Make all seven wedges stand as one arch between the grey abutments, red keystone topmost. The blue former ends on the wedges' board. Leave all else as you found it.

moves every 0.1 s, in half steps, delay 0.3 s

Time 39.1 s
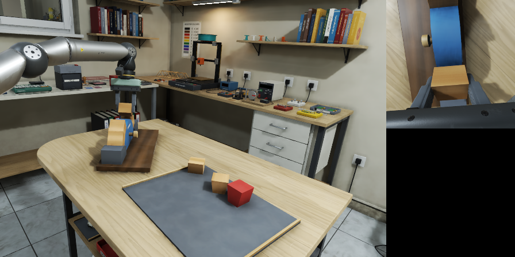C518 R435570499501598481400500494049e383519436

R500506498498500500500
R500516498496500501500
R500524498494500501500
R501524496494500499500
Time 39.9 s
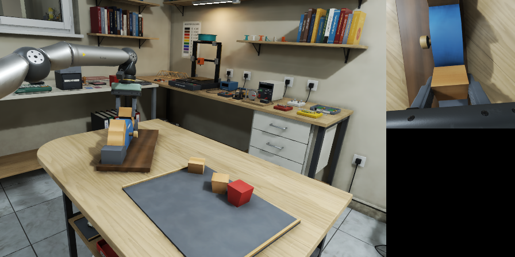C518 R435575498501597477400500494049e384522437

R500500500500500500526
hold
hold
hold
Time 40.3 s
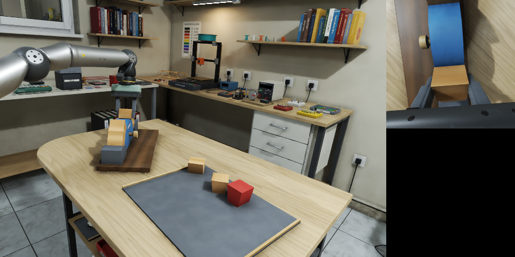C518 R435576498502597477400500494050e383522437

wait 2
R500476500
R504452499
R522438484
R543438465498498502500
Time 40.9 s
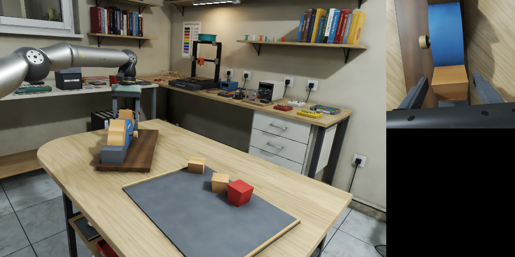C518 R435576498502597476400500494075e383522438

R558456441494488501500
R570480428490478498500
R571496422488470497500
R575508421489466495500e485462486
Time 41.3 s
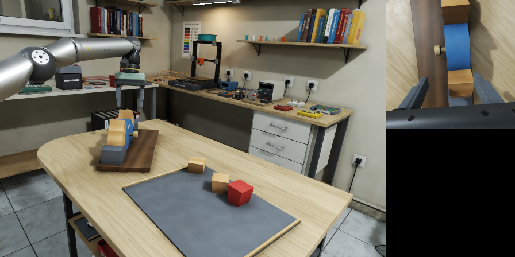C518 R442563493502597475400500492075e389522435

R573514420489464493500e482464490
R573516422489464493500
R575520423491464494500
R575524423493464494500
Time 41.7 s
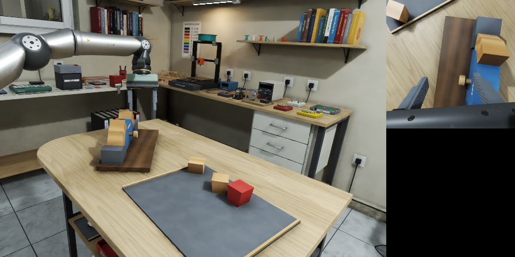C518 R458563475511594469405501469075e388513430

R575526423493464494500
R575528425495464495500
R572528426495464495500
R573528424495464495500
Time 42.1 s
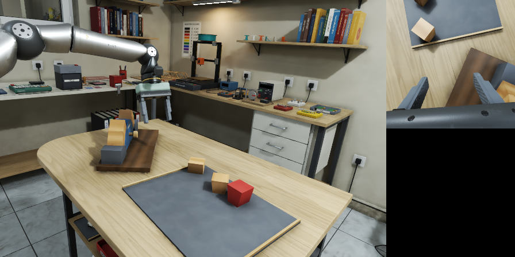C518 R475567458523592468417501444075e387506426

R574530427497464495500
R574530427497464493500
R572530426497464493500
R570530428497464495500
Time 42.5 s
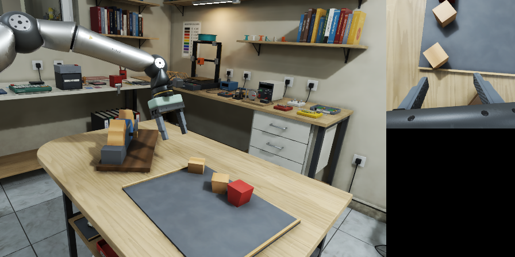C518 R490573443533590471433501426075e391501420

R569530432495464493500
R563528438496466491500
R552524452496468491500
R539518466495474493500
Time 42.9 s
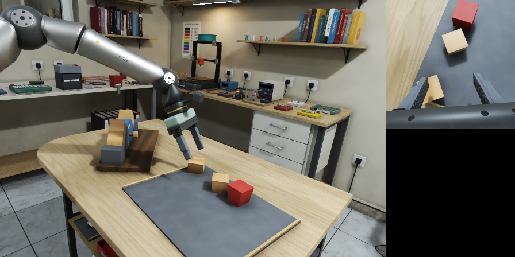C518 R508580425545587481460501408075e399498412

R520508482499486496500
R507502495500496498500
hold
hold
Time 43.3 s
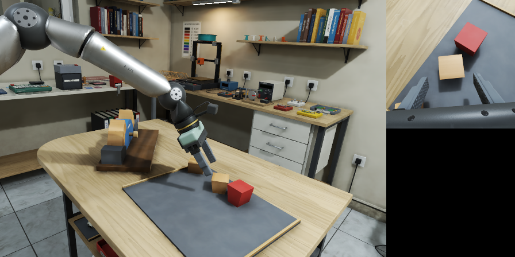C518 R518585415553584489481499402075e407497404

R511520496
R524540493
R530546493
R526540494500500500491
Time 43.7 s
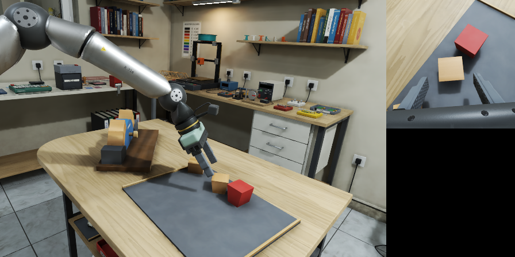C518 R519586415554584490482500402075e407497403

R519532496
R515524497
R509514498
R506508499
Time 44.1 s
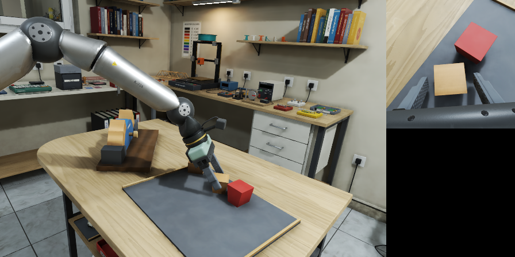C518 R524594413553584490481500402075e414504404

hold
hold
R500500500500500500460
R500500500500500500460
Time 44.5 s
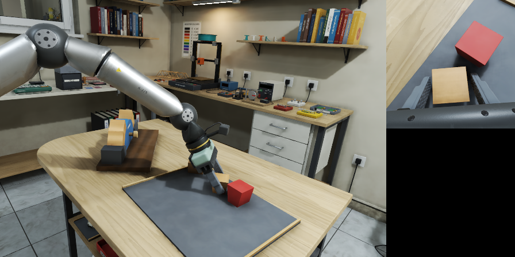C518 R527598413553584490481500402066e417507404

R500500500500500500460
R500500500500500500490
R500500500500500500490
R500500500500500500490
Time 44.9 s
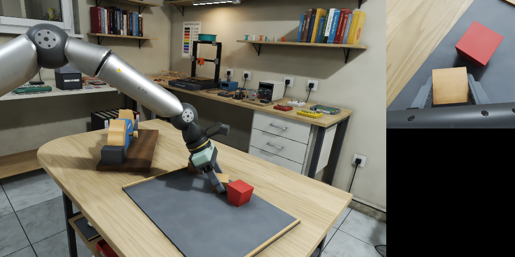C518 R527598413553584490481500402049e417507404

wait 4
R498476502
R492450506500502500500
R476430515502512502500
R459424526503522507500
R443422536505528507500
R433430544505532507500
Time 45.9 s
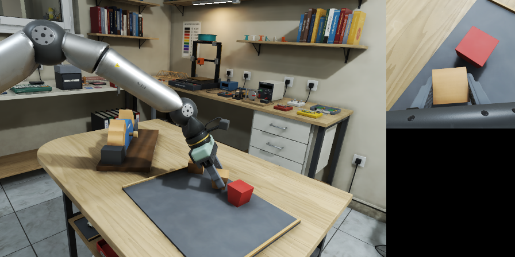C518 R526593414553584489481500402049e415505403

R427436549505532507500
R425440551503532507500
R421446552503534507500
R418450555503534505500
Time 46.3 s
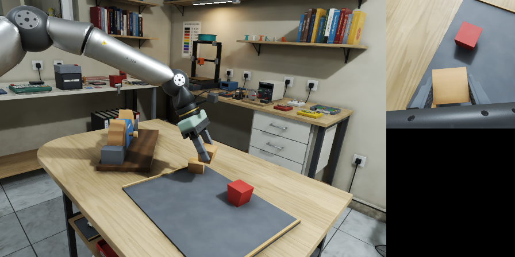C518 R514576421546587482462502408049e404498408

R416452555503532505500
R415456557503532505500
R415460559503532505500
R411464558503534505500
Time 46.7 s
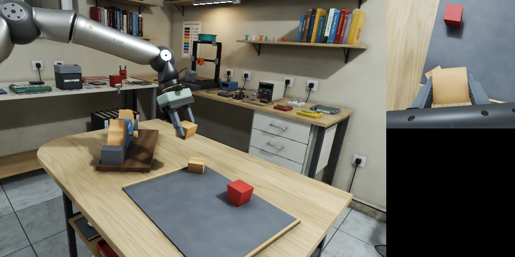C518 R497564433538589474440502420049e393495413

R411468558505534505500
R411474560505532505500
R408480561505532505500
R406488563507532506500
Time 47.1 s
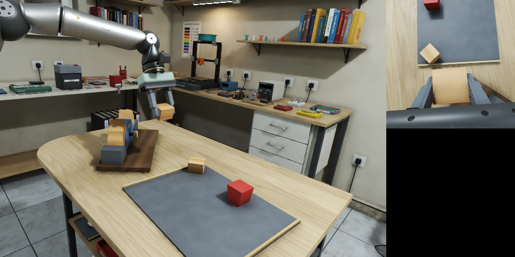C518 R478555445528591469422502438049e384494417

R406500561509532506500
R409514557509534506500
R419536549509534504500e467508519
R434556536511532505500e468506515
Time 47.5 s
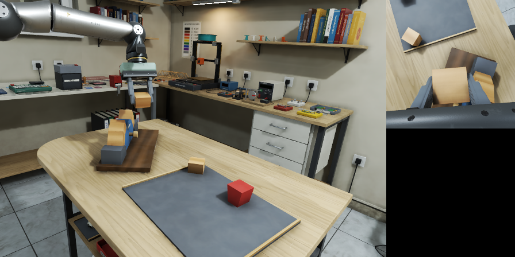C518 R457550459516593468409502459049e377494421

R461560518511528505500
R483550504512524503500
R494528499508514502500
R498508500
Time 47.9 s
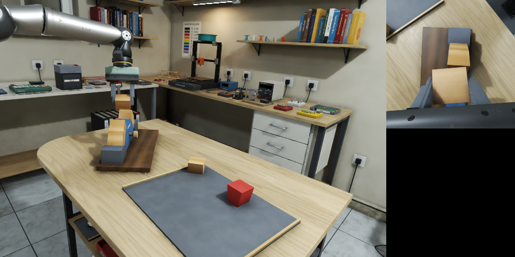C518 R439558469505596472401501483049e370495424

hold
hold
R500512498
R501526496502498500500
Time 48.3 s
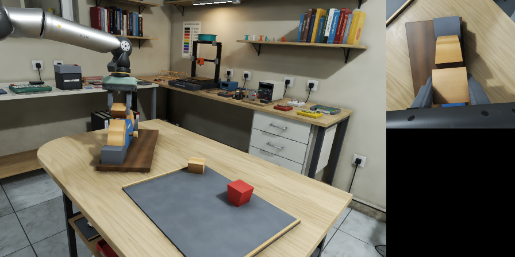C518 R437565470501597477400500495049e369495425

R499528496
R499522496
R500516498
R500510498
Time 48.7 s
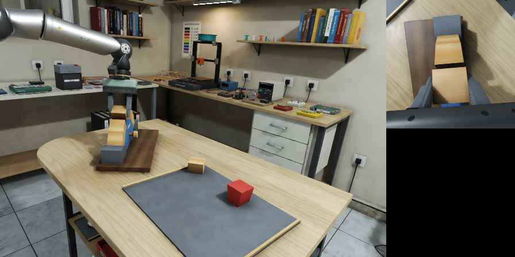C518 R437568469501597478400500494049e368495425

R500504498
R500502500500500500526
hold
hold
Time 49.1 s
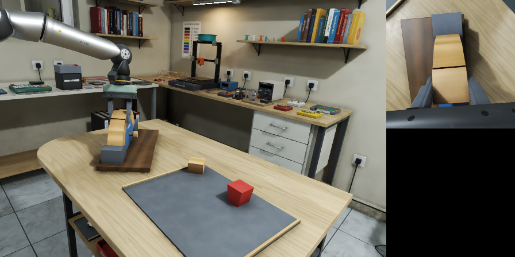C518 R437572469501598478400500494049e368496425

hold
hold
hold
R502476502
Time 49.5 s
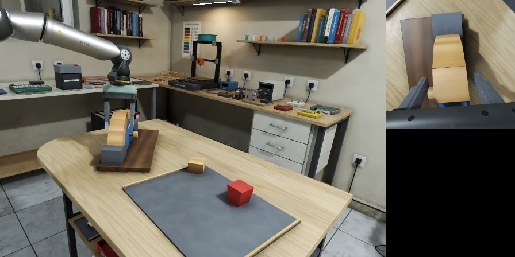C518 R437572469501598478400500494075e368496425

R503448503498500498500
R515424497496502489500
R533418491494504480500
R562440473499504475500
R585470458506502473500
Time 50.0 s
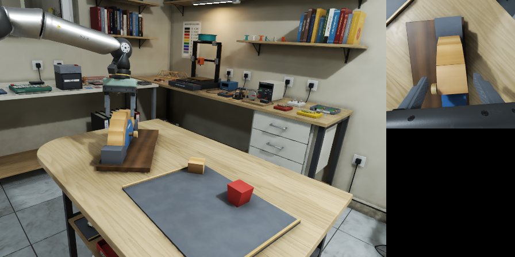C518 R438564469503597477400502494075e368495424

R596500448512502472500
R595522450518502473500
R593536451528502478500
R589542452533502481500
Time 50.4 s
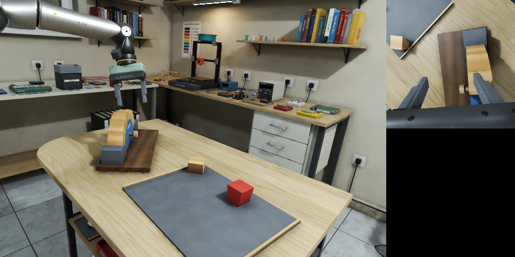C518 R453553462521595479402521497075e368491421

R584546454536500488500
R579548458538498494500
R579550458539500501500
R575550460538500506500
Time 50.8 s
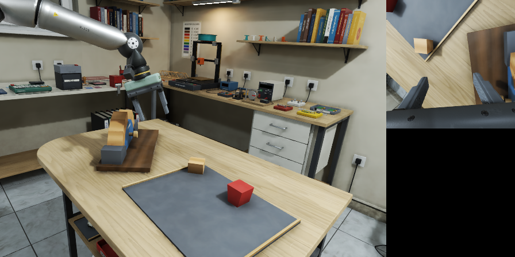C518 R473561451535593499407535505075e372487415

R573552459536498512500
R569550458535498516500
R564548463532498520500
R556544470530496523500
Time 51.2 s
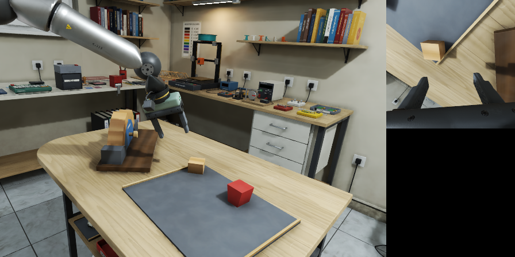C518 R490572442533591525406530514075e388485404

R544538479527496527500e585558470
R532528485521498525500
R516516493511498515500
hold
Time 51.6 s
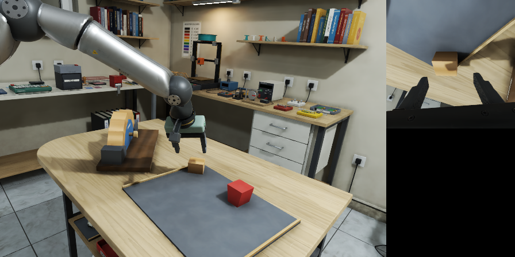C518 R503581435520588543402514517075e410493394

hold
hold
hold
hold
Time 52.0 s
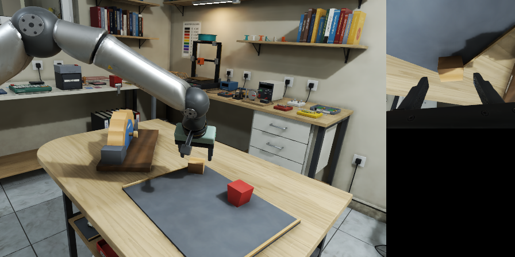C518 R507585433509585552401500516075e419500391

R502520511
R503540523502502500500
R502546527
R503538523500502500491
R502530519
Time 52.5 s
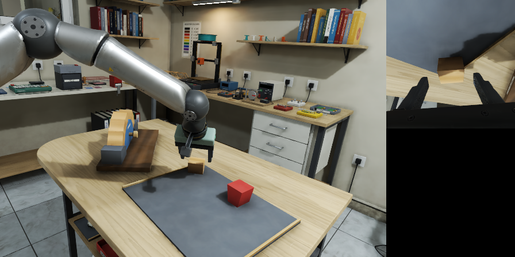C518 R507588435509585552401500517075e420501392

R503524515
R502514509
R501508504
R500502502
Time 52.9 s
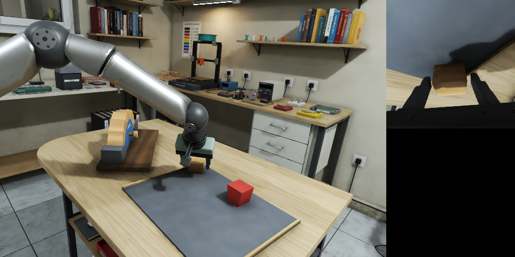C518 R508596439509585552402500518066e422506394

hold
R500500500500500500460
R500500500500500500460
R500500500500500500460
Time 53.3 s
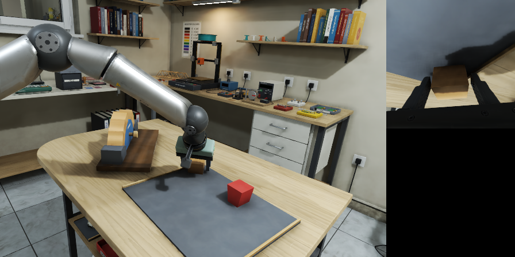C518 R508598441509585552402500518066e423508395

R500500500500500500490
R500500500500500500490
R500500500500500500490
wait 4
R493480505
R483460511
R466442521
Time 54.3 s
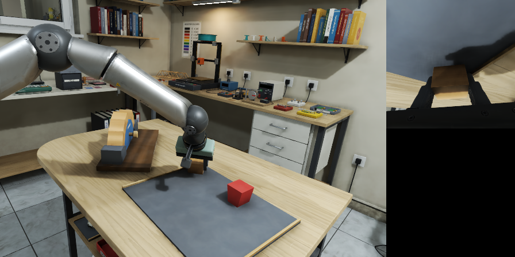C518 R508598441509585552402500518049e423508395

R454438531
R442434538496498501500
R435436541492496500500
R433438542491494502500
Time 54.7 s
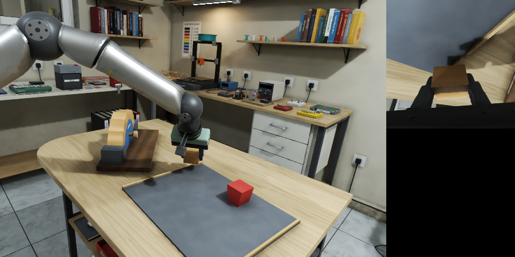C518 R503588444510585552402500518049e418502395

R431438542491492502500
R430442546494492501500
R428444547494494501500
R428448547493494503500
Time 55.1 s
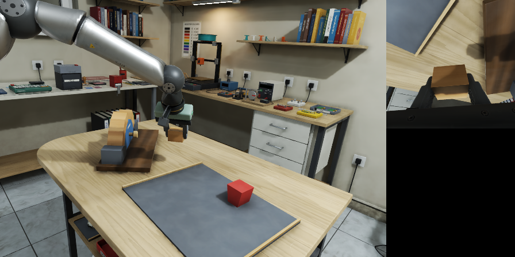C518 R488574453507587548401500515049e405492398

R425450549494492501500
R425454551494492501500
R423458550494492501500
R423466552494492501500
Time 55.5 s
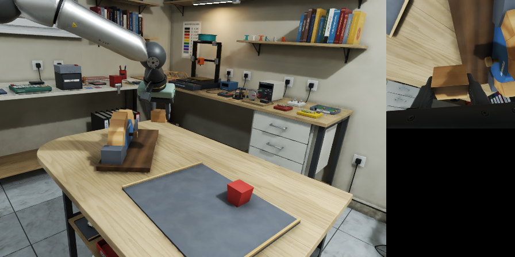C518 R472562464504590544400500509049e393484400

R420474554491492502500
R419488558489492502500
R422504556487494501500
R436530549485494501500e472518541
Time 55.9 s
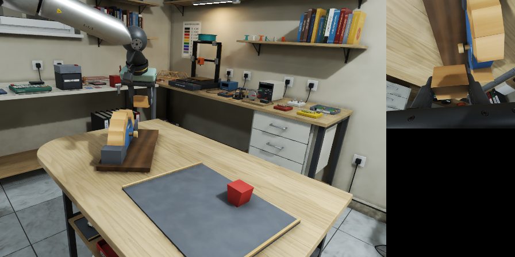C518 R454553475502592540400500503049e382480401

R452550540484492500500
R471556526484492500500
R487546511486494499500
R497526503492496500500
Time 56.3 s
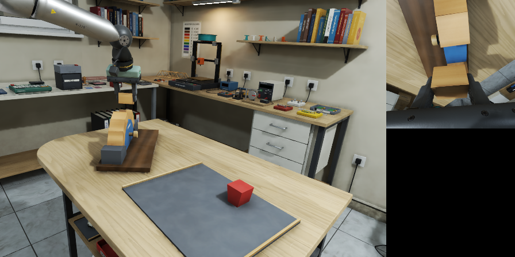C518 R439557487499596530400500498049e375482407

R500508502496500499500
hold
R498500500500500500500
hold
